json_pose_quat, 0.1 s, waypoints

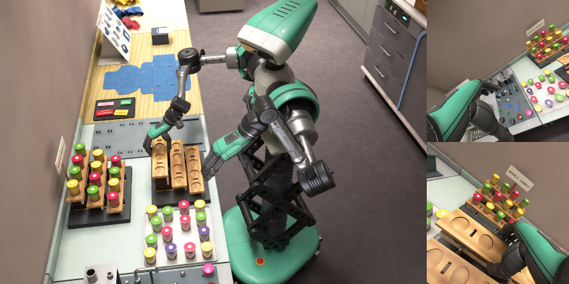R 499 7 165, 0 7 -100, 100 -4 0, 55, tips 15 12 124, 21 83 126, 4 82 125, -12 80 122, -27 83 109. L 345 488 466, 0 0 -100, -100 0 0, 96, tips 15 12 123, 21 -106 124, 4 -106 125, -13 -107 122, -28 -104 102. Base. Camera 564 1362 1297, -16 -76 -63, -97 23 -2
{"right": {"position": [0.499, 0.007, 0.165], "rotation": [0.025, -0.719, -0.694, -0.025], "gripper": 0.055, "thumb": [0.015, 0.012, 0.124], "index": [0.021, 0.083, 0.126], "middle": [0.004, 0.082, 0.125], "ring": [-0.012, 0.080, 0.122], "little": [-0.027, 0.083, 0.109]}, "left": {"position": [0.345, 0.488, 0.466], "rotation": [0.001, -0.707, 0.707, 0.000], "gripper": 0.096, "thumb": [0.015, 0.012, 0.123], "index": [0.021, -0.106, 0.124], "middle": [0.004, -0.106, 0.125], "ring": [-0.013, -0.107, 0.122], "little": [-0.028, -0.104, 0.102]}, "base": [0.000, 0.000, 0.000]}

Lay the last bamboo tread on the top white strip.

{"right": {"position": [0.498, 0.006, 0.161], "rotation": [0.030, -0.716, -0.697, -0.025], "gripper": 0.042, "thumb": [0.016, 0.030, 0.122], "index": [0.021, 0.074, 0.125], "middle": [0.004, 0.076, 0.125], "ring": [-0.013, 0.076, 0.121]}, "left": {"rotation": [0.000, -0.707, 0.707, 0.000]}, "base": [0.001, 0.000, 0.000]}
